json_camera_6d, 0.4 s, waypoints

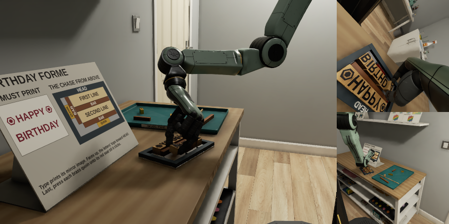R 24 93 884, -38 92 -7, 78 28 -55, 14, tips 20 33 148, 21 77 149, 9 54 76, -13 51 67. Base. Camera 349, 0 -97 -24
{"arm": {"position": [0.024, 0.093, 0.884], "rotation": [0.487, 0.267, 0.831, 0.784, 0.285, -0.551], "gripper": 0.014, "thumb": [0.020, 0.033, 0.148], "index": [0.021, 0.077, 0.149], "middle": [0.009, 0.054, 0.076], "ring": [-0.013, 0.051, 0.067]}, "base": [0.000, 0.000, 0.000]}

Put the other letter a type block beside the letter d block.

{"arm": {"position": [0.028, 0.100, 0.890], "rotation": [0.487, 0.268, 0.831, 0.784, 0.286, -0.551], "gripper": 0.000, "thumb": [0.021, 0.040, 0.146], "index": [0.022, 0.069, 0.147], "middle": [0.009, 0.054, 0.076], "ring": [-0.013, 0.051, 0.068]}, "base": [0.000, 0.000, 0.000]}
